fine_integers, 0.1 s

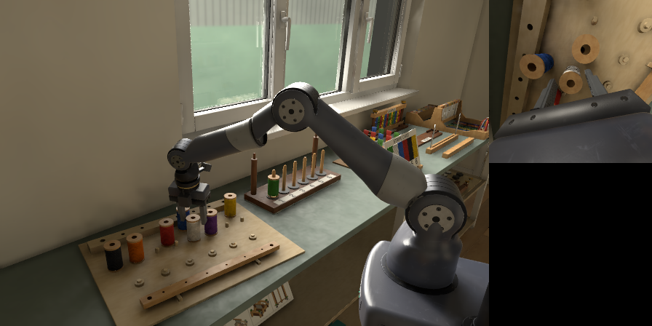R 676 -7 80, 2 -18 -98, -99 -13 0, 57. Base. Camera 160 793 649, 37 -85 -38, -91 -40 1
67640,-661,8025,22703,-19852,2067,5665,0,0,0

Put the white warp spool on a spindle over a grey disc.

67666,-588,6161,22718,-19820,2103,5665,-1,-2,0
